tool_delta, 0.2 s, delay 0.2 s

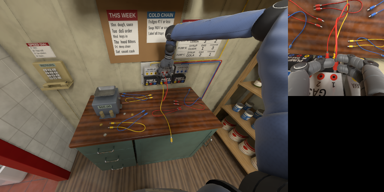R 188 449 805, -2 99 14, -99 -1 -14, 5, tips 0 -15 158, 15 11 160, -15 14 160. Base. Camera 1603, 0 65 76, 100 0 0

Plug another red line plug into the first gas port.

R492499502500500500495t500518488i500485491m500483491 B500500500
